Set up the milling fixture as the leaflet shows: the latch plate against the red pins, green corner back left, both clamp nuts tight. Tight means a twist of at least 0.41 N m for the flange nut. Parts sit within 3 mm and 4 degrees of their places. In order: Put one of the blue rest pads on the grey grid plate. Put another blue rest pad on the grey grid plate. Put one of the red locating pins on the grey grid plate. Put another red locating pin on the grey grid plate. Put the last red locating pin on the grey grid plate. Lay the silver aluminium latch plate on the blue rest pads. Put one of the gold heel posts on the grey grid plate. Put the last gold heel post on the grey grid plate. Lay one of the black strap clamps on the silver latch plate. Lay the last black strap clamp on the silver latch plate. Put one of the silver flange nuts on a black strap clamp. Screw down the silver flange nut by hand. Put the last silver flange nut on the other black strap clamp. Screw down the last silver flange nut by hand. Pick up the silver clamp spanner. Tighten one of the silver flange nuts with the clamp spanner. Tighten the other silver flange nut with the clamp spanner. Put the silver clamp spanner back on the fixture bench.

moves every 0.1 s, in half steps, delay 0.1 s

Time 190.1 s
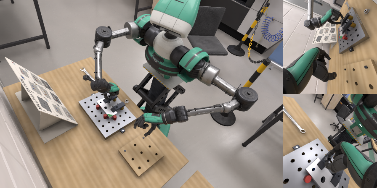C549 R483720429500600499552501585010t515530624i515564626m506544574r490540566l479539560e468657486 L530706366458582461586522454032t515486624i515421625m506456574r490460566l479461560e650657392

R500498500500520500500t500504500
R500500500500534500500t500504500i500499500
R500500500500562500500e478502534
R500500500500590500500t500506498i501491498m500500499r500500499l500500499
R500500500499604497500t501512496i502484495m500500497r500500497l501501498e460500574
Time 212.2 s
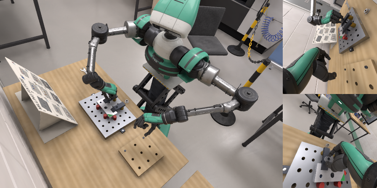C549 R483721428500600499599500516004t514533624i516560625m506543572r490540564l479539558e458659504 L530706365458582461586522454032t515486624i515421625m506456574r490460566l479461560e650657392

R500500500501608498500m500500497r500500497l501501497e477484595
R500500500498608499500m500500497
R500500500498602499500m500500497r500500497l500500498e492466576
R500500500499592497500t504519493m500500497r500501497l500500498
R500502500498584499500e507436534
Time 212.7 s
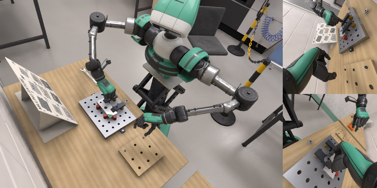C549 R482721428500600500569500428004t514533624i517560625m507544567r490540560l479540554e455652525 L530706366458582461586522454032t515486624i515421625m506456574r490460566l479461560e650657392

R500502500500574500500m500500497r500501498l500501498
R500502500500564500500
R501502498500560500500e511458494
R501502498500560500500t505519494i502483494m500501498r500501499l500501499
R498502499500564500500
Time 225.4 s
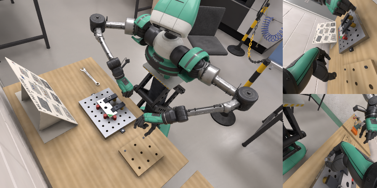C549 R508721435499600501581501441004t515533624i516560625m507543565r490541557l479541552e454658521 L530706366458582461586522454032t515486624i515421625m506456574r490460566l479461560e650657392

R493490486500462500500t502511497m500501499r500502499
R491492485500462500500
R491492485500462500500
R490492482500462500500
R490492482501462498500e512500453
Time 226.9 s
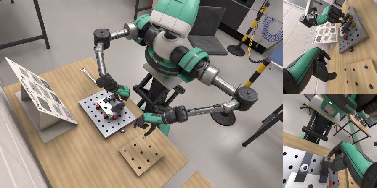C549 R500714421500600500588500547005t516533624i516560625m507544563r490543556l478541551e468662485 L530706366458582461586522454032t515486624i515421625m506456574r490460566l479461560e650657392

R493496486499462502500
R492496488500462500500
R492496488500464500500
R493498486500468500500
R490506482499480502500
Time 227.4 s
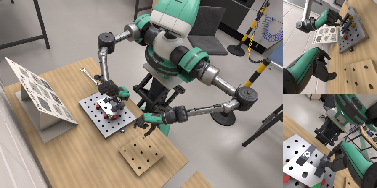C549 R499713417500600500569500572005t516533624i516560625m507544563r490543556l478541551e475661478 L530706365458582461586522454032t515486624i515421625m506456574r490460566l479461560e650657392

R489514480499492502500
R492512488
hold
R498500499
hold
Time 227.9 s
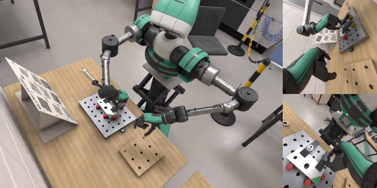C549 R497716414500600500562500578005t516533624i516560625m507544563r490543556l478541551e479662473 L530706365458582461586522454032t515486624i515421625m506456574r490460566l479461560e650657392

hold
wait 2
R500502500503500499500
R498506499
R496508498505500498500
R496506498
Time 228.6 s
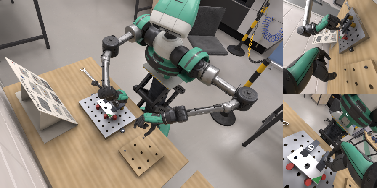C549 R496716413500600501563499578005t516533624i516560625m507544563r490543556l478541551e481663472 L530706366458582461586522454032t515486624i515421625m506456574r490460566l479461560e650657392

R498504499
R500504500
R500506500
R500508500
R500508500e502498496
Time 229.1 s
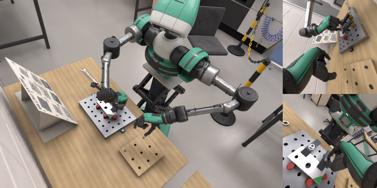C549 R496718413501600503563497578005t516533624i516560625m507544563r490543556l478541551e482664471 L530706366458582461586522454032t515486624i515421625m506456574r490460566l479461560e650657392

R500508500e502498496
R500506500e501500498
hold
hold
R501502503500516500500
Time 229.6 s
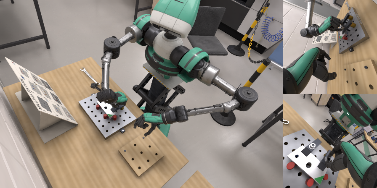C549 R496719413501600503563497578004t516533624i516560625m507544563r490543556l478541551e482664471 L530706366458582461586522454032t515486624i515421625m506456574r490460566l479461560e650657392

R501500503502536501500
R501500503502566501500
R501502503501590503500e438506564
R501502503501602503500
R501502503501604503500e434500589
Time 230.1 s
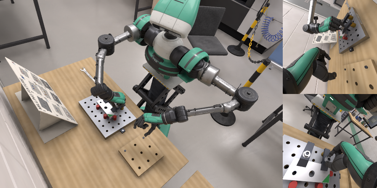C549 R496720413500600503594499535005t515533624i516560625m507544563r490543556l478541551e473665479 L530706365458582461586522454032t515486624i515421625m506456574r490460566l479461560e650657392

R502502501499604502500
R502502501499604502500e450486592
R500502500499604502500
R500504500499602502500e471462575
R500504500499594502500e483446554
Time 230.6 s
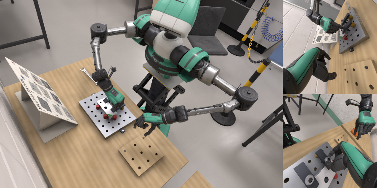C549 R496720413500600503577502436005t514532624i516559625m507544563r490543556l478541551e458660505 L530706366458582461586522454032t515486624i515421625m506456574r490460566l479461560e650657392

R500504500502586501500e494430532
R500506500502580501500
R499506502501574503500
R499506502501572503500t504512496m500501500e509464495 Le500502500
R497506501503576503500
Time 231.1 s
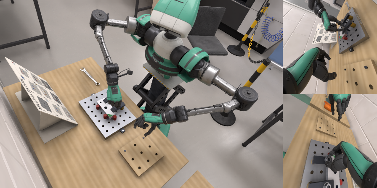C549 R495719413502600503515503401005t514532624i516559625m507545563r490543556l478541551e458644509 L530706366458582461586522454032t515486624i515421625m506456574r490460566l479461560e650657392

R497506501503584503500
R497506501502590505500
R497506503502598505500
R497506503502602505500e530504428
R497506501505604504500
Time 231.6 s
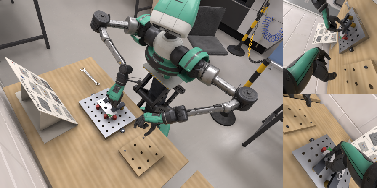C549 R495719413502600502436503423006t516532624i516559625m507545563r490543556l478541551e463643497 L530706366458582461586522454032t515486624i515421625m506456574r490460566l479461560e650657392

R499506502505604504500e546506418
R499506502505604504500
R501506503505604504500
R501504503505604504500i501492498e548530436
R501504503503592503500
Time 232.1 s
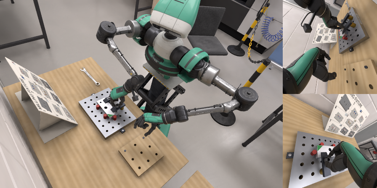C549 R495719413502600502400501508006t516532624i516559625m507545563r490543556l478541551e475648478 L530706366458582461586522454032t515486624i515421625m506456574r490460566l479461560e650657392

R501504503503554503500
hold
Rt502513496
hold
R500502500t501508498i501494498
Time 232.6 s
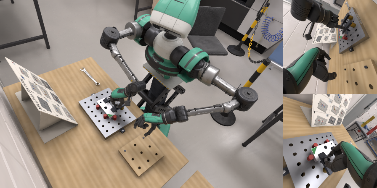C549 R495720414501600503405500532006t516532624i516559625m507545563r490543556l478541551e478650475 L530706366458582461586522454032t515486624i515421625m506456574r490460566l479461560e650657392

R500500500501496498500t500502500i500499500
R501498498501490498500t500499500i500501500
R501498498500476500500t500498500i500501500
R501500498498456499500t500498500i500501500
R501500498499430497500t500497500i500502500e470474537
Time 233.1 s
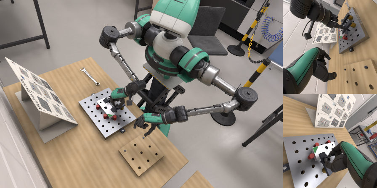C549 R495719413501600503402500519009t516530624i516561625m507545563r490543556l478541551e478649476 L530706366458582461586522454032t515486624i515421625m506456574r490460566l479461560e650657392

R498498499499408497500t500496500i500506500m500500502r500499502l500499502
R498498499499400497500t499497500i499506499m500498506r500497503l500499504e453476566
R500500500497398497500i499504500m500499504r500499505l500499503e455480572
R500500500498398495500t499499500m499500506r500499503l501499505
R500500500498398495500m499500502r500500502
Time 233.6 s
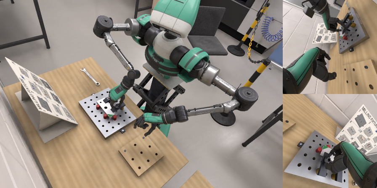C549 R495720413501600504422503438015t515526624i515568625m507544568r490541560l478540555e467643490 L530706366458582461586522454032t515486624i515421625m506456574r490460566l479461560e650657392

R500500500497398497500m500500502r500500502l501499504e464506576
R500500500497400497500m500500502r500500502l500500502
R500498500498410495500r500500502e485492544
R500500500498420495500m500500502r500500502l500500501
R501498498497426497500m500500502r500500502
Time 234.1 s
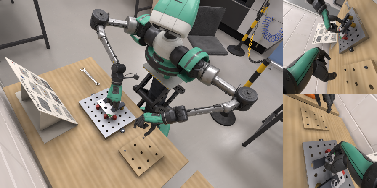C549 R496720413500600504506504400015t515526624i515568626m506544572r490541564l478539559e459643508 L530706366458582461586522454032t515486624i515421625m506456574r490460566l479461560e650657392

R498498499497428497500m500500502r500500502
R500498500498430495500m500500502e488570508
R500498500500424496500r500499501e492602499
R499500502499412497500
R498504504499402497500
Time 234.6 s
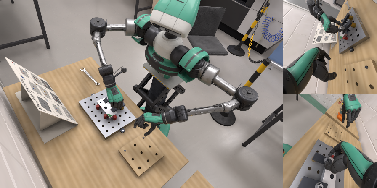C549 R496720413501600504570502429015t515526624i515568626m507544574r490540566l479539560e457662507 L530706366458582461586522454032t515486624i515421625m506456574r490460566l479461560e650657392

R500498500497398497500
R502500501500398496500
R502500501499398497500e545506409
R500498500499396497500
R499498502501396498500e563486408
